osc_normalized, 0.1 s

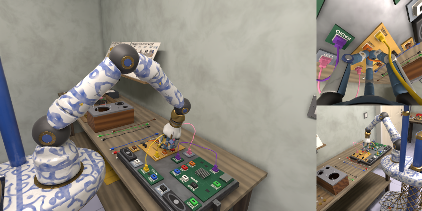R 530 -38 97, -5 32 -95, -26 91 32, 1, tips 0 -9 147, 7 4 146, -8 5 147. Base. Camera 17 -637 588, 57 75 -33, 80 -60 2

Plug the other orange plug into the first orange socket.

[-0.004, -0.002, 0.004, 0.001, 0.004, -0.131, 1.00, 0.000, 0.000, 0.000, 0.000, 0.000, 0.000, 0.019, -0.007, -0.007, 0.000, 0.000, 0.000]
